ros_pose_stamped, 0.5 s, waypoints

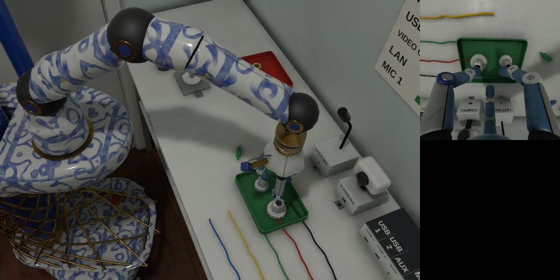R 614 -130 95, -1 1 -100, 8 100 1, 40, tips 0 -28 147, 24 14 146, -24 14 147. Base. Camera 471 -611 888, -2 60 -80, 100 6 2
pose: {position: {x: 0.6136, y: -0.1303, z: 0.0948}, orientation: {x: -0.041, y: -0.999, z: -0.003, w: 0.006}}
gripper: {position: 0.0398}
thumb: {thumb_x: 0.0000, thumb_y: -0.0280, thumb_z: 0.1467}
index: {index_x: 0.0242, index_y: 0.0135, index_z: 0.1464}
middle: {middle_x: -0.0241, middle_y: 0.0141, middle_z: 0.1470}
base: {forward: 0.0000, left: 0.0000, turn_left: 0.000}

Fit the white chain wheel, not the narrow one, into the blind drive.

pose: {position: {x: 0.6242, y: -0.1606, z: 0.0754}, orientation: {x: -0.042, y: -0.999, z: -0.001, w: 0.003}}
gripper: {position: 0.0399}
index: {index_x: 0.0245, index_y: 0.0135, index_z: 0.1463}
middle: {middle_x: -0.0242, middle_y: 0.0143, middle_z: 0.1469}
